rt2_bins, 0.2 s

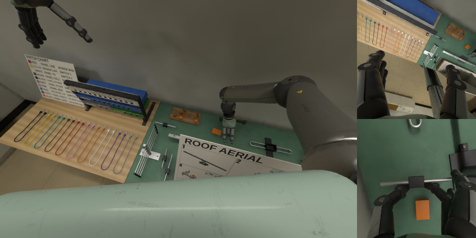R 486 -371 55, -22 -30 -93, -89 45 7, 25, tips 0 -22 145, 23 78 145, 0 21 146, -23 78 145. L 581 330 620, 0 0 -100, 0 -100 0, 126, tips 0 76 145, 23 -74 147, 0 -74 147, -23 -74 147. Base. Camera 125 -4 845, 52 -4 -85, -7 -100 0

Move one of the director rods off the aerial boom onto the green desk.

0 132 114 123 128 127 139 234 128 128 128 128 128 128 128 128 128 128 128 128 128 128 128 128 128 128 0 128 128 128 128 128 128 128 128 128 128 128 128 128 128 128
